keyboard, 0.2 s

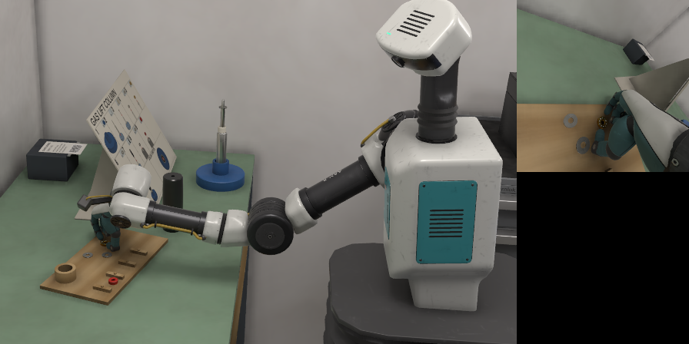R -307 887 1536, 0 100 0, -59 0 81, 18, tips 17 24 106, 17 70 107, 6 44 74, -10 40 66, -21 39 60. Base. Camera 1692, 2 41 91, 100 -5 0

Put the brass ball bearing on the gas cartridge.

> x1 index -1 0 0
